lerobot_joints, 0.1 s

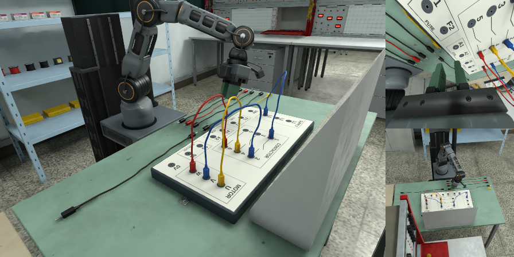R joints -19 18 94 -19 79 -44, 481 83 144, -5 -36 -93, 93 -35 8, 22. Torso joints 341. Base. Camera 906 -589 431, -59 66 -46, 76 64 -5
{"j1.pos": -19.2, "j2.pos": 18.0, "j3.pos": 94.1, "j4.pos": -19.2, "j5.pos": 78.9, "j6.pos": -43.8, "grip.pos": 23, "t1.pos": 341.2, "forward.pos": 0.0, "left.pos": 0.0, "turn_left.pos": 0.0}

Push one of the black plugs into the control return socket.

{"j1.pos": -24.1, "j2.pos": 18.1, "j3.pos": 99.1, "j4.pos": -25.5, "j5.pos": 79.9, "j6.pos": -39.7, "grip.pos": 23, "t1.pos": 341.2, "forward.pos": 0.0, "left.pos": 0.0, "turn_left.pos": 0.0}
